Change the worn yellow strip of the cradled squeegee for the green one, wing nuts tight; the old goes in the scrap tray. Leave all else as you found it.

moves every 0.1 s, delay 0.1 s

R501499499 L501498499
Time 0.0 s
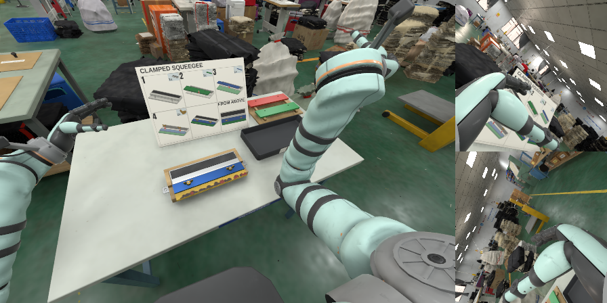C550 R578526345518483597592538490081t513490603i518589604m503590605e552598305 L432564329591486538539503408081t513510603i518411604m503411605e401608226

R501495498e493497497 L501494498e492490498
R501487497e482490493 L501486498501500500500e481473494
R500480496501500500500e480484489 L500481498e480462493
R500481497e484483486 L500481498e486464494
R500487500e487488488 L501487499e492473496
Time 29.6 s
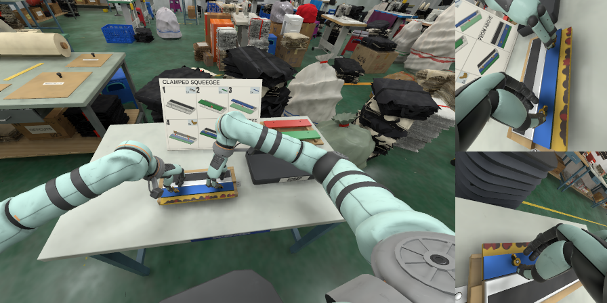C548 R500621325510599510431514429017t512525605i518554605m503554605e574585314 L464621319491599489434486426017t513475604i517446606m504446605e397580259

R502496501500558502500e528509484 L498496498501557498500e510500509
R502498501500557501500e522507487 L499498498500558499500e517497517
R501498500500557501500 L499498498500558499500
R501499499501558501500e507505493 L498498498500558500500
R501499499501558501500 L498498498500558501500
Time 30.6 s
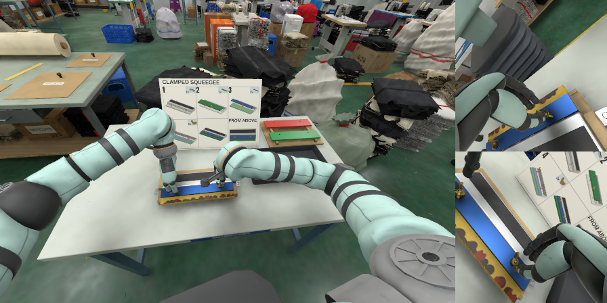C548 R501620325501599488480512597017t512525605i518554605m503554605e580591309 L462620319499599511475489596017t513475604i517446606m504446605e419571277

R499516500489517499500 L499518497512518502500
R499515500489488499500 L500516495511488502500
R498506500495460499500 L502505496506460502500
R498500499499446499500e514512486 L503499498501446501500e487512489
R498498499501442500500 L503498498500442499500
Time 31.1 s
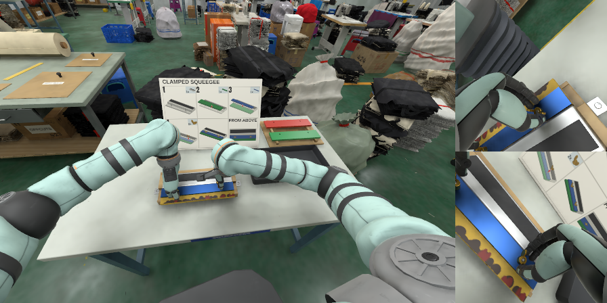C548 R501625325508597476468526591017t513524605i518554605m503554605e576593308 L462625319491597524464475590018t512476604i517446606m504445605e417576275

R498499499501442501500 L502498499500442499500t501499500
R498499498500442501500e504500499 L502499499500442499500
R498498497500442500500i500499500 L502499500500442499500
R498498497500442500500e491497505 L502499501500443499500
R498498497500442500500 L501498501500443499500t502498500m500501500e486505486
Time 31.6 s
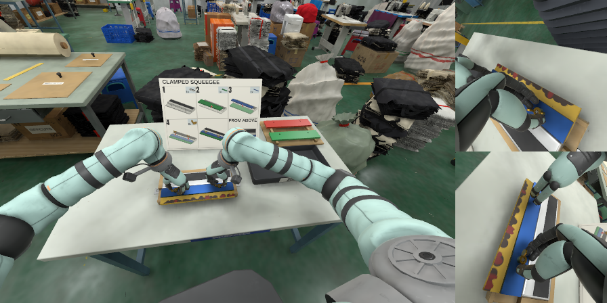C548 R500625326525597497404525514018t513524605i517555605m503554605e580594306 L463625318475597503404475508018t512476605i517446606m504445605e407581267

R499499496500442500500 L501498501500442499500
R500499496500442500500i501498500e480493511 L501499501500442499500t502498500m500502499
R500498497500442500500e477493511 L500499502500442499500
R501498497500442500500 L500498502500443500500e501500501
R502498497500442500500i500499500 L499498501500442500500
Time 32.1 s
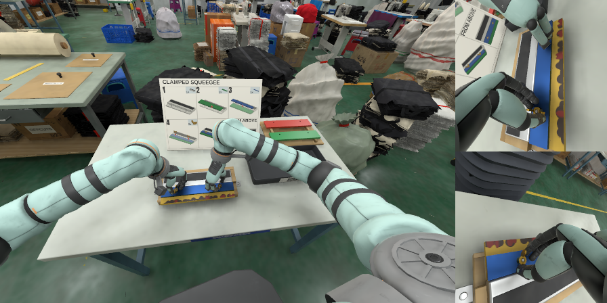C548 R500626325514597520445525421017t513524605i518554606m503554605e572591311 L464625319488597479448475418017t512476605i517446606m504445605e401581262

R502498497500443500500 L499499501500442500500
R502498498500444499500 L498498501500444500500m499502500
R501496499499477499500e492487508 L499496500502477501500
R499493500497524500500 L502494497504524502500t502499499m499503499
R499490501495551501500t499501499 L502490495505550501500
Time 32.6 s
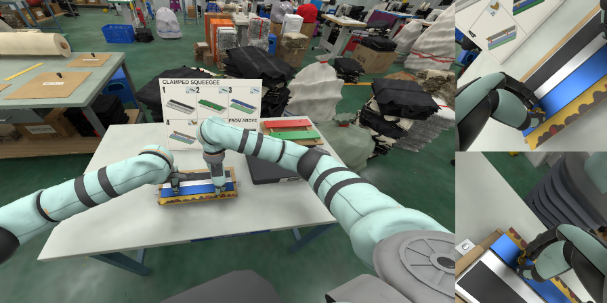C548 R500625325498597523510523403017t513524605i518554606m503554605e563584316 L464625320505597477514477404017t513475605i517446606m503446605e404579265

R499488502494558502500i500500499 L500488495507557499500t500501500m501500500
R500489502494558503500t501500500i500501500 L499488495507558497500
R501490502495558504500t500499500e530511486 L498490496505558497500t498501501m501498501e492502491
R501493502497559504500e530513483 L498493497503558497500t499500500e502502500
R501496501499559503500e528511484 L499496498501558498500e509499509
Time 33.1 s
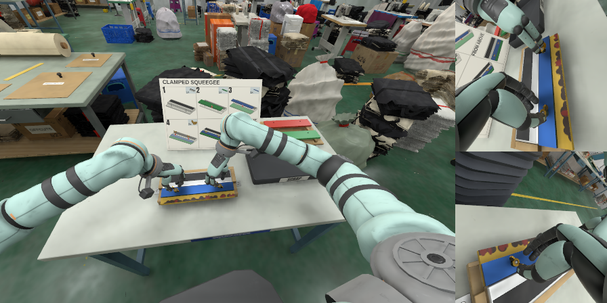C548 R500620326511599507419513443017t513525604i518554605m503554605e577586313 L464620319490599492421488440017t513476605i517446606m504446605e397580259

R502497501500558502500e523508486 L499497498500558499500e517496517
R502498500500558501500 L498498498500558500500
R501498499500559501500e508505493 L498498498500558500500
R501498499501558501500 L498498498500558500500
R501498499501558501500e488507501 L498498499500559500500
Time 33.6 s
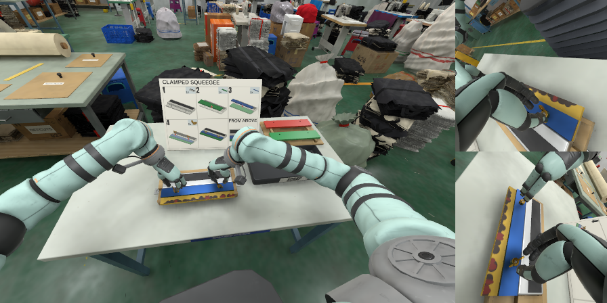C548 R500620326511599494412512546017t512524604i518554606m503554605e587590306 L463619318490599505410489541017t513475604i517446606m504446605e405578267

R501498498501558500500 L498498500500559501500
R501498498501558500500 L499498501500558501500
R500498498501556500500 L499499501501556501500
R499505500496541499500 L499506499505542502500e514493507
R499515501489520499500 L499516497512521502500e496509495
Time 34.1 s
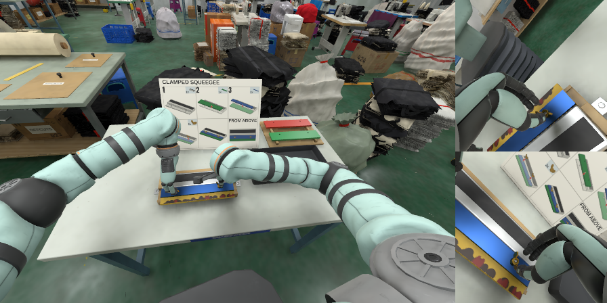C548 R501620325500599487495513599017t512524604i518554606m503554605e576591310 L462620319500599513490487599017t513475604i517446606m504446605e421570278

R500515500489507500500 L499516497512507501500
R500507499
R500500499
R500498499500500500500
hold
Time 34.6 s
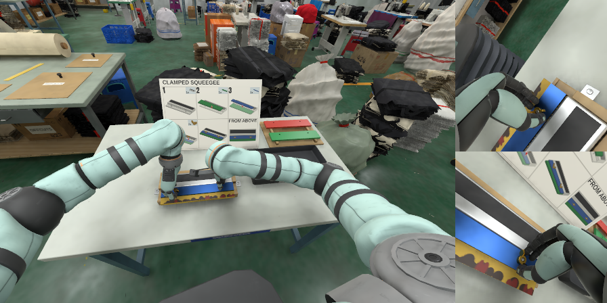C548 R501626325498597475506525597017t512524604i518554606m503554605e574592310 L462625319501597525502475597017t513475604i517446606m504446605e419574276

hold
R499499499500485500500 L501499498500485499500
R498499499500461500500e510515487 L502499497500461499500
R498498499500447500500 L503498497500447500500
R498498499500443500500 L502498498500443500500
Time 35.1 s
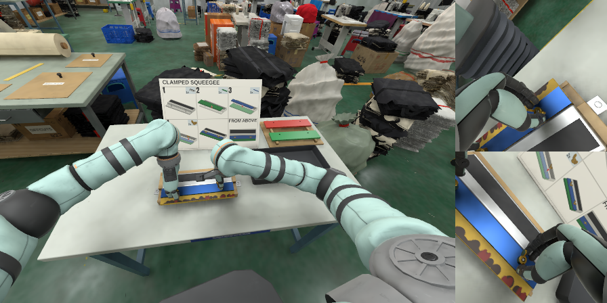C548 R501626325508597476470526592018t513524604i518555606m503554605e576595307 L462625319492597523466475591018t512476604i517446606m504446606e417575275

R498498499500441501500e510502495 L502498499500442499500
R498498498500442501500 L503498499500442499500
R498498497500442500500t499501500i500499499e498499501 L503499499500442499500m499501499
R498498497500442500500i500498499 L502498500500442499500e482506485
R498498497500442501500 L501498501500442499500
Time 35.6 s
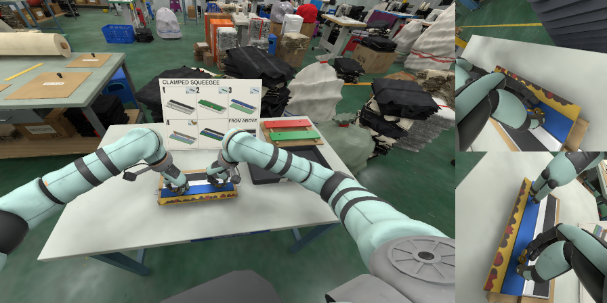C548 R500626326525597496405526515018t513524604i518555605m503554605e580595306 L464625318475597503404475511018t512476604i517446606m503445605e406577268

R499498497500442501500t499501501e484494510 L501499501500442499500t502498500
R500498496500442500500 L501498502500442499500m500502500
R501499496500442500500i500498500e478491511 L500498502500442499500e495498497
R501499497500442500500t500502500i500498500e477491511 L500498502501442500500
R501498497500443500500t500501500 L499499501501442500500t502499500
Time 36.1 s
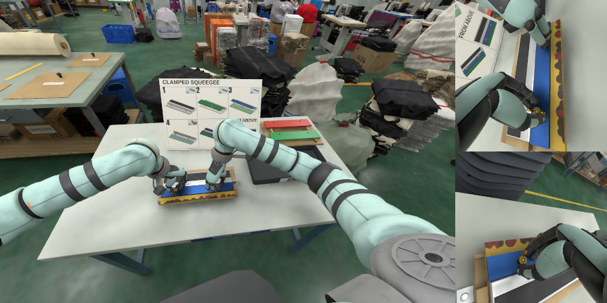C548 R500626325514597520443524422018t512524605i518554605m503554605e572592310 L464625319487597479446475420018t512476605i517446606m503445606e400577263

R502498497500443499500i500498500 L499499501500442500500t502499500m501503499
R502498498501443499500 L499498501500442500500
R501496499499473500500t499501499e491486507 L499496500502472500500
R500493500497520500500 L501493498504519501500
R499491501495548500500 L502491495505548501500
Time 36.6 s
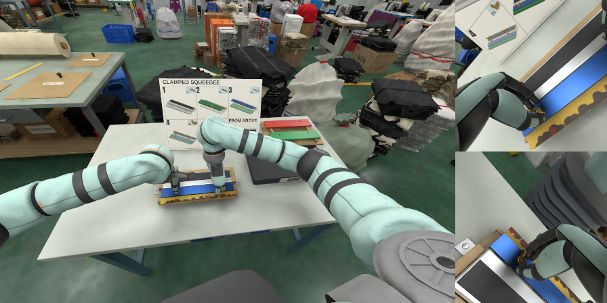C548 R500625325497597523511523403017t513524605i518553606m503554605e563585316 L464625320505597477516477404017t513476605i517446606m504447605e403574267

R499489501494557501500i500500499 L501489495507557499500t499500500m500499500
R500488502494559503500t501500500i500501500e528510490 L500488496507558497500e484505484
R501490502495559504500e531514486 L498489496506558497500e490504489
R502493502497558504500e531513484 L498492496504558497500e499503498
R502495502499558503500i500501500e528510484 L498496497501558498500e508502507
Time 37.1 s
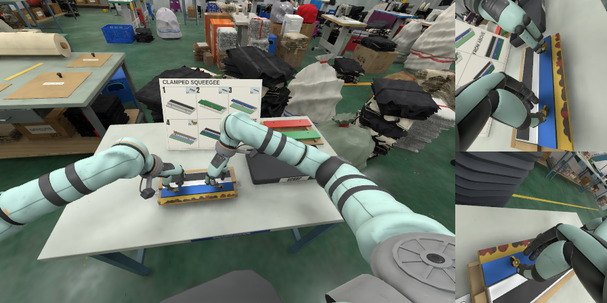C548 R500620325511599507420513442016t513525605i518554605m503554605e576587312 L464620319490599492423488438016t513475605i517446606m504446605e396576260

R502497501500558502500e523508485 L498497498500558499500e517500515
R501498500501558501500 L499498498500558499500
R501498499501558501500e508506492 L499498498500558500500
R501498499501559501500 L498498499500558500500
R501498499501559501500 L498498499500558500500
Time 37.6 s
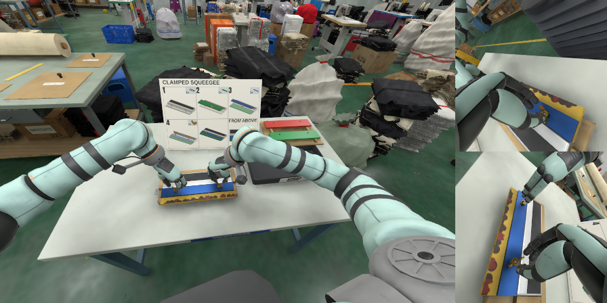C548 R501620326511599494411512544017t513525605i518554605m503554605e587591306 L463619318490599505409489540016t513475605i517446606m504446605e404575267

R501498499501558501500e480506505 L498498500500558501500
R501498498501558500500 L498499500500558501500
R501498498500557500500 L499499500501556501500
R499504500497544500500 L499505499505544502500
R499515501490522499500e487503501 L499516498511523502500
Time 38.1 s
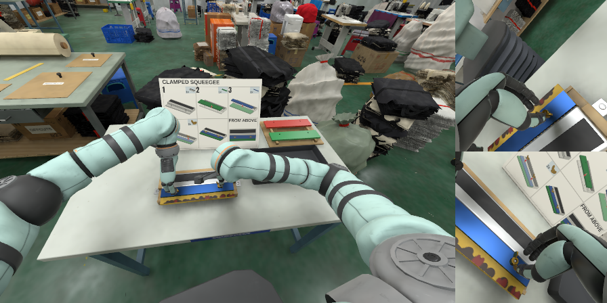C548 R501620325500599486494514599017t513525605i518554605m503554605e576592309 L462620319500599513489488599016t513475605i517446606m504446605e420569278

R499516500489494499500 L500516497512495502500
R498507499494466499500 L502507496507465502500
R498500500499449500500 L503501497502448501500e486511489
R498498500500443501500 L503498498500443499500
R498499499500441501500t499500500i500499500e510503495 L502498499500442499500
